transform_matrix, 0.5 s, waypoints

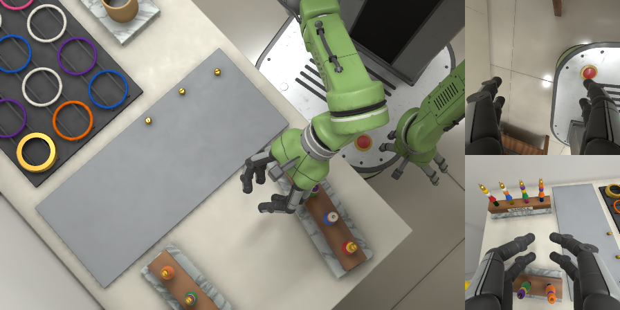R 471 9 945, 62 -17 -77, -27 -96 -1, 22, tips 18 -19 146, 18 19 147, -18 20 147, -18 -20 147. L 139 240 393, -2 20 -98, 0 -98 -20, 126, tips 18 74 147, 18 -74 147, -18 -74 147, -18 74 147. Base. Camera 589 38 2146, -11 -9 -99, -59 81 0
right matrix: 0.739 -0.271 0.617 0.471 -0.214 -0.962 -0.167 0.009 0.639 -0.009 -0.769 0.945; gripper: 0.022; thumb: 0.018 -0.019 0.146; index: 0.018 0.019 0.147; middle: -0.018 0.020 0.147; ring: -0.018 -0.020 0.147
left matrix: 1.000 0.001 -0.019 0.139 0.005 -0.979 0.203 0.240 -0.018 -0.203 -0.979 0.393; gripper: 0.126; thumb: 0.018 0.074 0.147; index: 0.018 -0.074 0.147; middle: -0.018 -0.074 0.147; ring: -0.018 0.074 0.147
base: 0.000 0.000 0.000

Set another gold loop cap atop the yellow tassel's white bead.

right matrix: 0.708 -0.386 0.592 0.476 -0.295 -0.923 -0.249 -0.138 0.642 0.001 -0.767 0.903; thumb: 0.018 -0.019 0.147; middle: -0.018 0.019 0.147; ring: -0.018 -0.019 0.147
left matrix: 1.000 0.001 -0.018 0.140 0.004 -0.979 0.204 0.240 -0.018 -0.204 -0.979 0.393
